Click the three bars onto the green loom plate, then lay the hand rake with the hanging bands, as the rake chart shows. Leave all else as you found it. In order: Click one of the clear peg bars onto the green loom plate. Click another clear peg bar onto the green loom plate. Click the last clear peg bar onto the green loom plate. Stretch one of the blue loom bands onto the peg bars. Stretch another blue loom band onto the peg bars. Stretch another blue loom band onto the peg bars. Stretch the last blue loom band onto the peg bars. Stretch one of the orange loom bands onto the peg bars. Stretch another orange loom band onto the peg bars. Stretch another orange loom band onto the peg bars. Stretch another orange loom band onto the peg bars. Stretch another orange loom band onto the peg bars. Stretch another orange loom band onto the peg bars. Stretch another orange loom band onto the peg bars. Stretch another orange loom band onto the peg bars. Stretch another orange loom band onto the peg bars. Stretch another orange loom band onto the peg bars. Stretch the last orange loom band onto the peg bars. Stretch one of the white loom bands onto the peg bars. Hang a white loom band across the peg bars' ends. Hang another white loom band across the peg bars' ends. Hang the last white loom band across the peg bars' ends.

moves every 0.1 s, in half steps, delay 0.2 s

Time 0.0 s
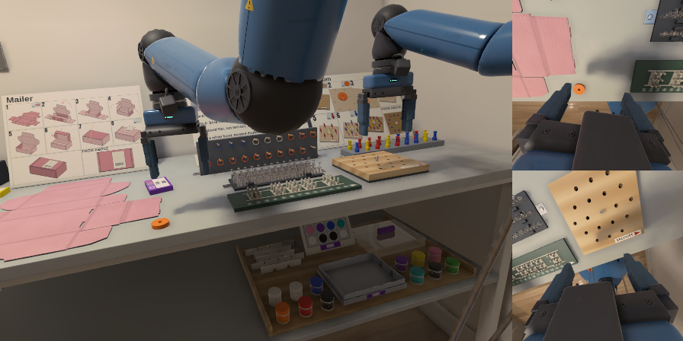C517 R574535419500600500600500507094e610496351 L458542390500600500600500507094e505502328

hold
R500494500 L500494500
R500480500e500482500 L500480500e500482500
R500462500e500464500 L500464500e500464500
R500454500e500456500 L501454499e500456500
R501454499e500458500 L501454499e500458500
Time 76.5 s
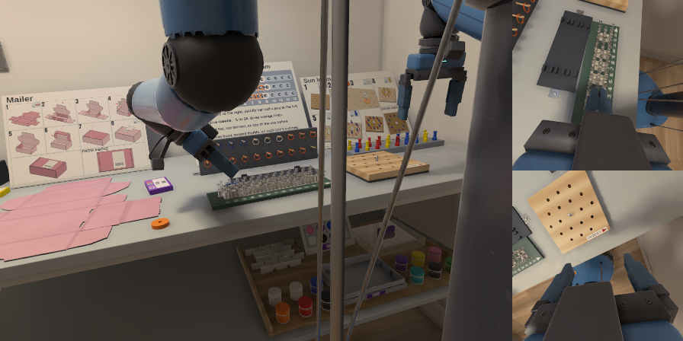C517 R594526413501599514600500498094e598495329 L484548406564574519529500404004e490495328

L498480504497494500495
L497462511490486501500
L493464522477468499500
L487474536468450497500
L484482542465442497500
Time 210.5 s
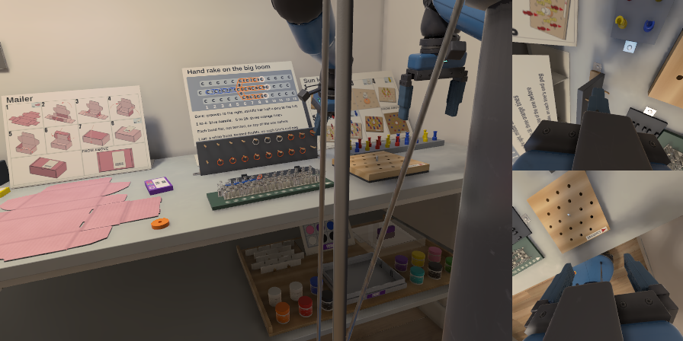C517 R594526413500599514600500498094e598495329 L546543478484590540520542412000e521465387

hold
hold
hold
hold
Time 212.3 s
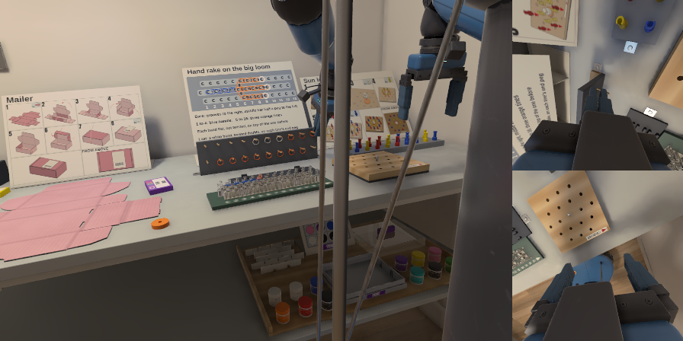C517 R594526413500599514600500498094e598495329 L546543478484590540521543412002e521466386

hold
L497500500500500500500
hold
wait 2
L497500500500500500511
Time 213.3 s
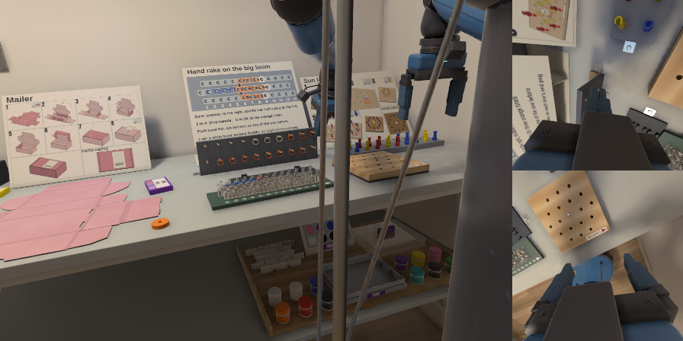C517 R594526413500599514600500498094e598495329 L546543478485591539520542412007e521465387

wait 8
L497500497500498500497
hold
L497500497499500501500
hold
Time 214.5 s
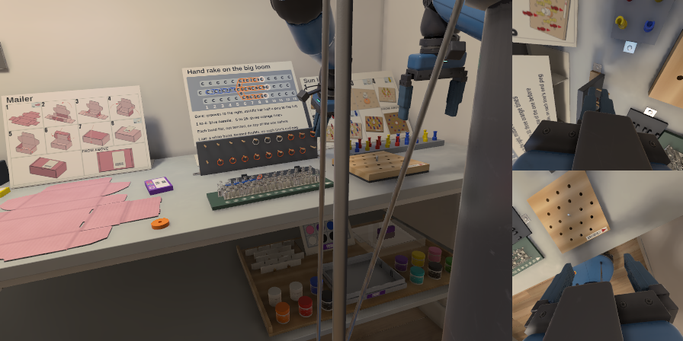C517 R594526413500599514600500498094e598495329 L546543478485591540521542412011e521465387

hold
hold
hold
hold
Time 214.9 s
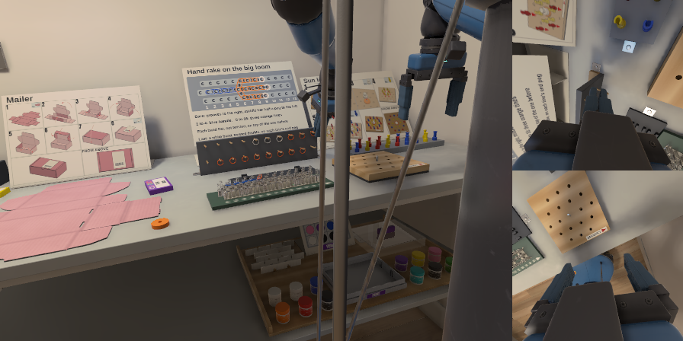C517 R594526413500599514600500498094e598495329 L546543478484591539520542411006e521465387

L501494501500498500506
L504492502501498501500
L506486500
L506480497
L506474495
L504470496
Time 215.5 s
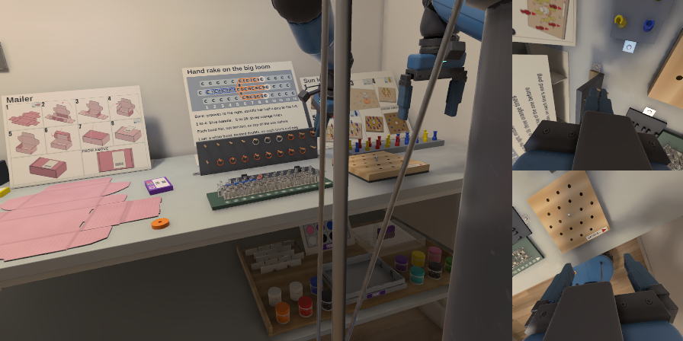C517 R594526413500599514600500498094e598495329 L546543478483591539521542412008e522465387

L504466496503498500500
L505462493
L505460493
L503464492
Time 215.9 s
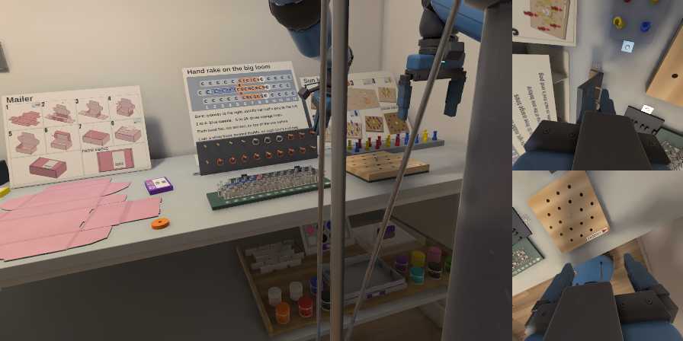C517 R594526413500599514600500498094e598495330 L547541477484591539521541411012e521468384

L507476496
hold
hold
hold
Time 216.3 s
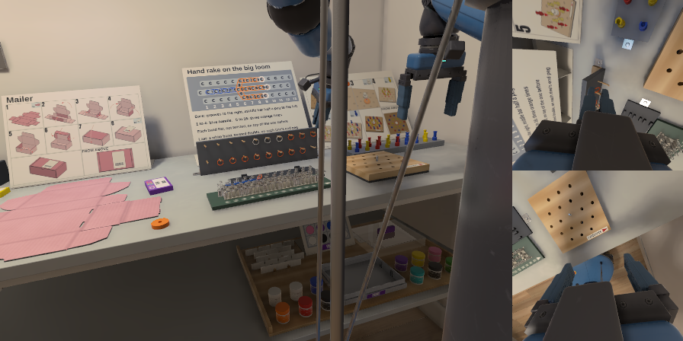C517 R594526412501599514600500498094e598495329 L546535475483590539522542412012e520470382

hold
hold
L501496499
L504494499
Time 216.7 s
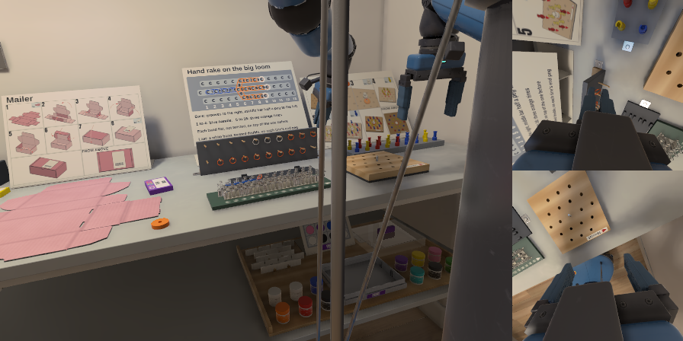C517 R594526413501599514600500498094e598495329 L547535476483590539522542412012e520470382

L507494502
hold
L503498500
hold
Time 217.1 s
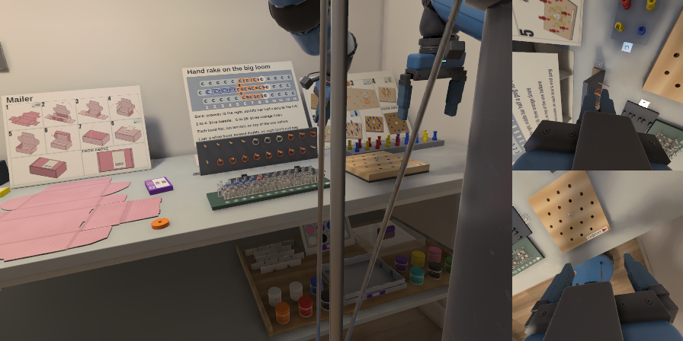C517 R594526413501599514600500498094e598495329 L548534475483590540522543412012e521469382

hold
hold
hold
hold
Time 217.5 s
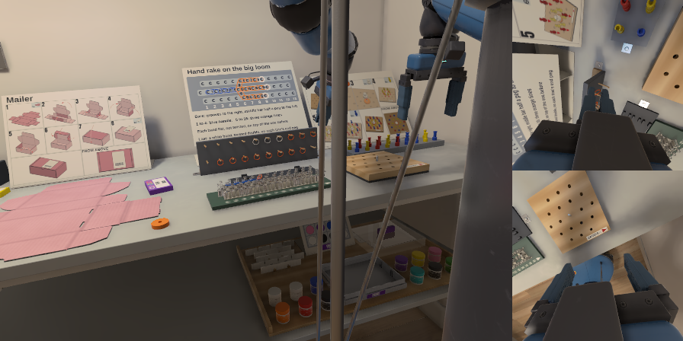C517 R594526413501599514600500498094e598495329 L548534476483590540522543412012e521469382

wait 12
L499508501
L497516500
L499518501
L499520501
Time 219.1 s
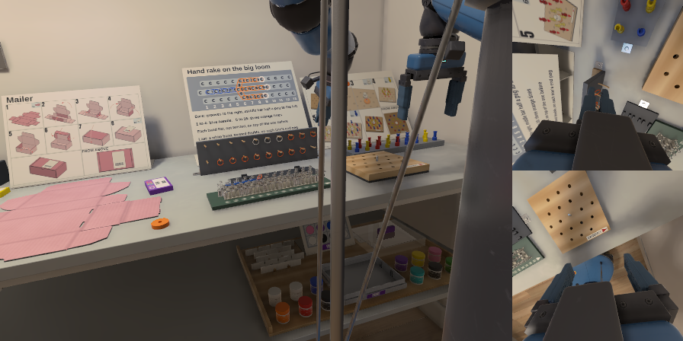C517 R594526413501599514600500498094e598495329 L548535476483590539522542412012e521469383

L499518501
L497516500
L497512503
L497510503
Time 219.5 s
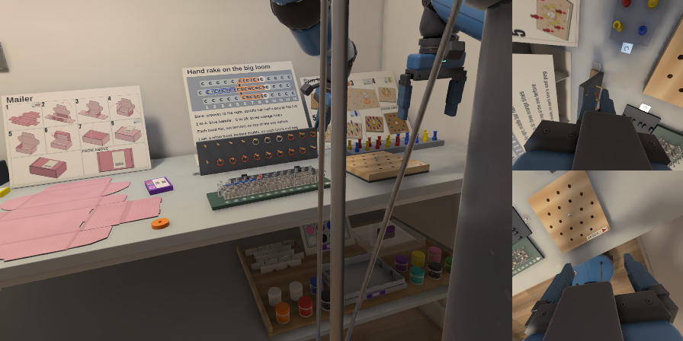C517 R594526413501599514600500498094e598495329 L548539476483590540522542412012e521468384

L498508504
L498506504
L498502504
L498502504
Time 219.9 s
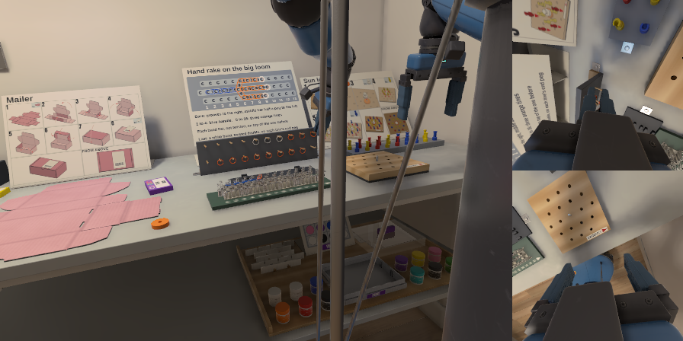C517 R594526413501599514600500498094e598495329 L547542477483590540522543412012e522466385

L497500506
L497498506
L498498507
hold
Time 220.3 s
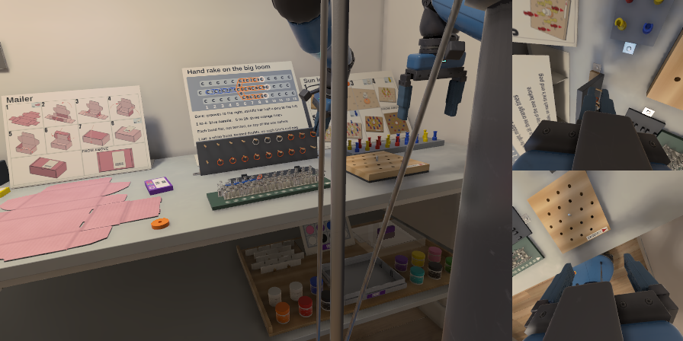C517 R594526413501599514600500498094e598495329 L547542478483590540522542412012e522465387

L500496503
L500498497
hold
hold
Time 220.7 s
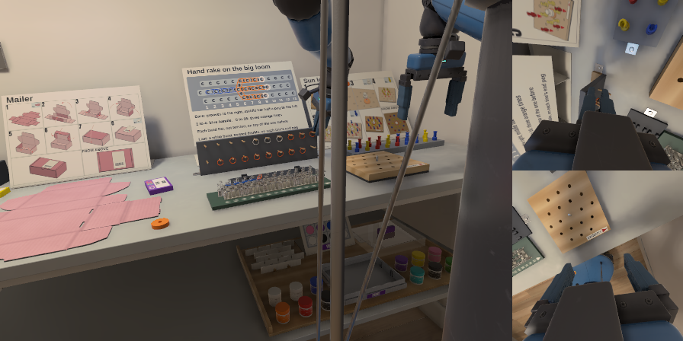C517 R594526413501599514600500498094e598495329 L547542479483590540522543412012e522463388

hold
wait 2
L499502499
hold
hold
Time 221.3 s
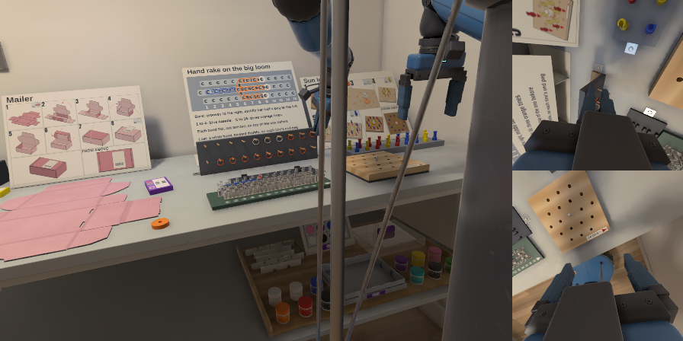C517 R594526413501599514600500498094e598495329 L547542479483590540522543412012e522464387

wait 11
L499500501
L500500503
L500498503
hold
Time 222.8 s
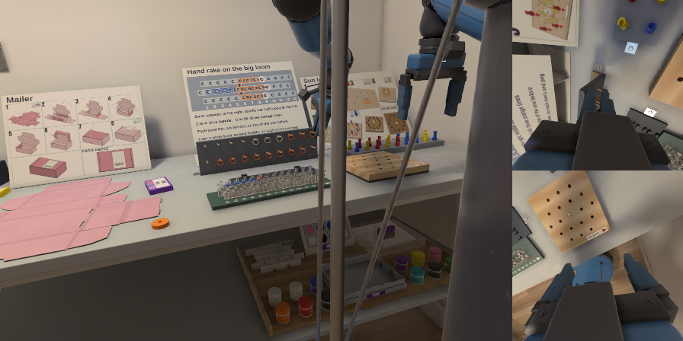C517 R594526413501599514600500498094e598495329 L546542479483590540522543412012e522464387

hold
hold
L500500500500500500497
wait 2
L500500497500500500497
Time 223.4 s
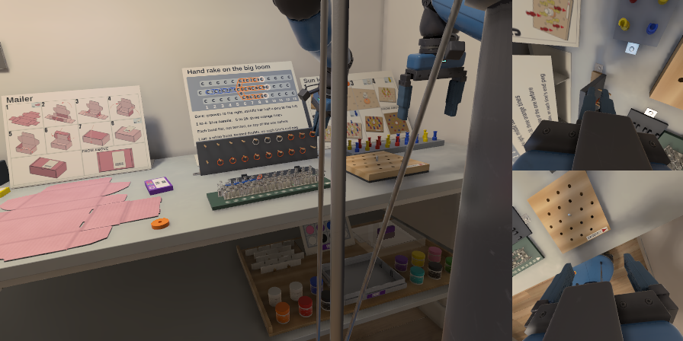C517 R594526413501599514600500498094e598495329 L546542479483590540522543412012e522463388

hold
L500500500
hold
L500498500
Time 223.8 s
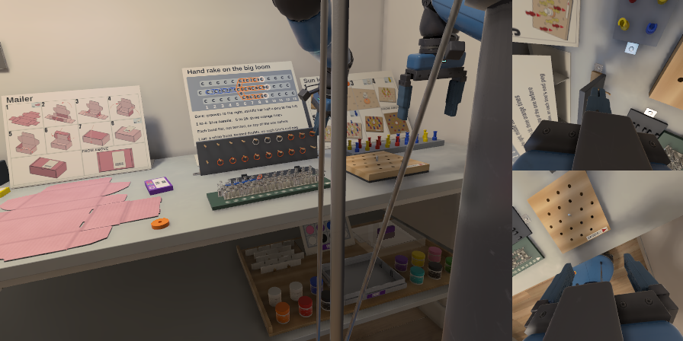C517 R594526413501599514600500498094e598495329 L547542479483590540522542412001e522464388

hold
hold
L500494497
L502490496
L505492487
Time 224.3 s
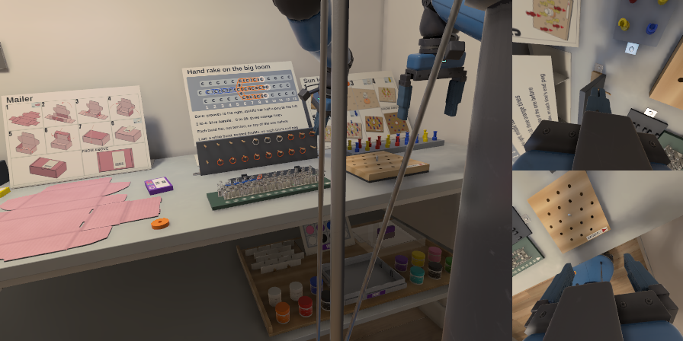C517 R594526413501599514600500498094e598495329 L547542479483590540522543412001e522463388

L505494479500502500500
L507498472496506501500
L505498471491512502500
L501500475486524505500
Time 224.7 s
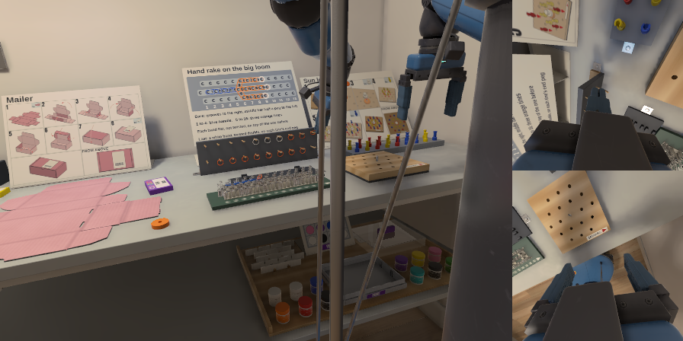C517 R594526413501599514600500498094e598495329 L547541476484590540521542412001e521468384

L495502480479534506500
L491502484476540506500
L491500487476544503500
L489500485474544502500
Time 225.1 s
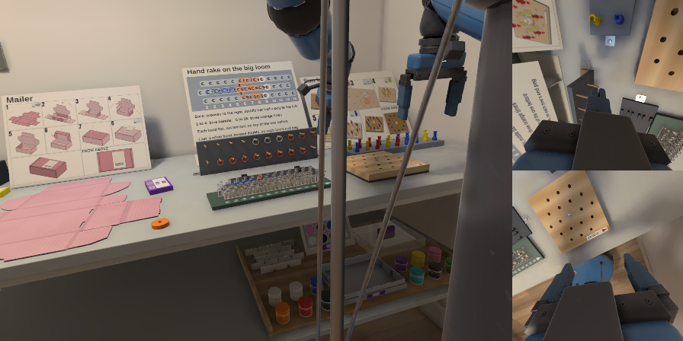C517 R594526413501599514600500498094e598495329 L548541471487594532504533406001e520470382

L488498487476544500500
L488500487477544499500
L489500485479544498500
L488500484480544496500
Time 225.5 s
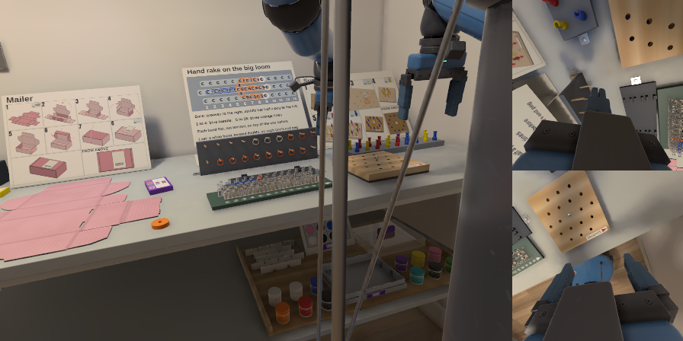C517 R594526413501599514600500498094e598495329 L546541468492598519475517405001e518468385

L487500482482540495500
L484500480486528494500
L481500477490516495500
L481502477494508497500
